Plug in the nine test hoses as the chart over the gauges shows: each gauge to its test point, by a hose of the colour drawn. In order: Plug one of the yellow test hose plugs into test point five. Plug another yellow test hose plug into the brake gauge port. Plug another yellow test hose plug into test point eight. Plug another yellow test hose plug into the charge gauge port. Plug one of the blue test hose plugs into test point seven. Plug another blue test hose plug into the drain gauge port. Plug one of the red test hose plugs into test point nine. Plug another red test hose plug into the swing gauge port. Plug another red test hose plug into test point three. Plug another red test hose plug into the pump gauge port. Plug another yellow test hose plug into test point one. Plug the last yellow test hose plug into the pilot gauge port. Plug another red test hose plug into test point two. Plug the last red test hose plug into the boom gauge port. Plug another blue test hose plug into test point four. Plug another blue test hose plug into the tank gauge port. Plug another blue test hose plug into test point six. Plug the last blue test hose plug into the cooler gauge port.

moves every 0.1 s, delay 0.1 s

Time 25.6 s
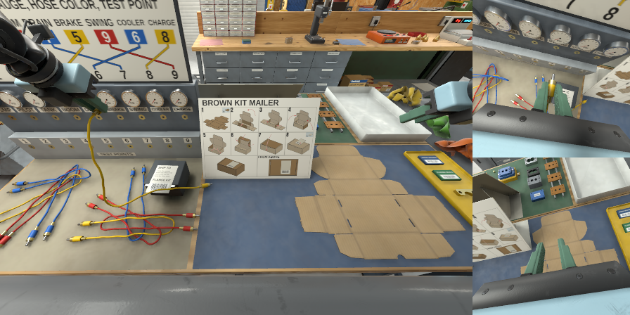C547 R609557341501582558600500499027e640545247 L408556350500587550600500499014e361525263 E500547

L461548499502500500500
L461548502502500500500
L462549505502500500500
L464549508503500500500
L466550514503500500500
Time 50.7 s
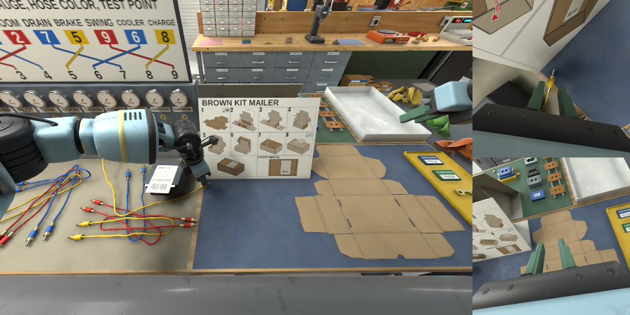C547 R609557341501582558600500499027e640545247 L468621341507600505554500416027e401542301 E500547

L502511501
L501515501
L501515501
L501514500
L500511500
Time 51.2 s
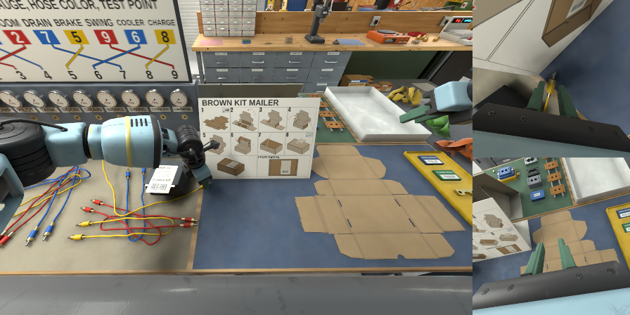C547 R609557341501582558600500499027e640545247 L469627341507600504554500416027e403546302 E500547

L500507500
hold
hold
L500500500500500500473
hold
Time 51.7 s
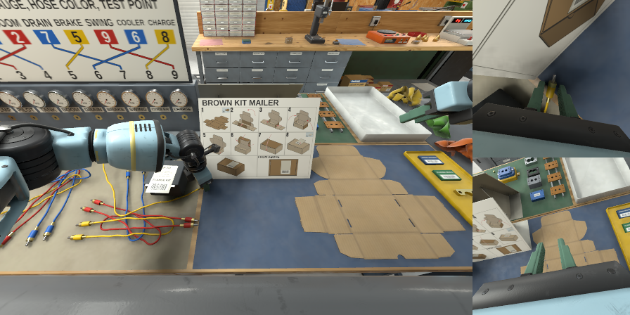C547 R609557341501582558600500499027e640545247 L469630341507600505554500416027e403548302 E500547

hold
hold
hold
hold
L499492494
L496483488
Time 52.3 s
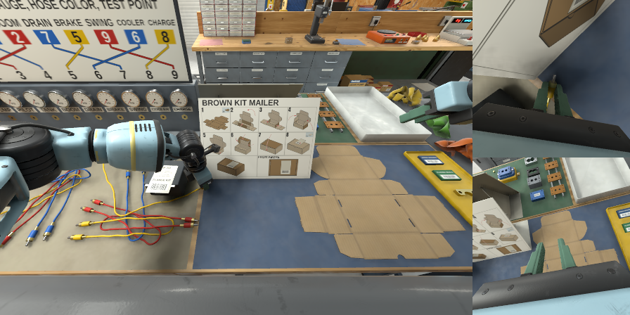C547 R609557341501582558600500499027e640545247 L469630341507600505554500416014e403548302 E500547

L493476484500499500500
L489474480500497500500
L483474476500493500500e475480487
L476474473499489500500
L469475471499485500500
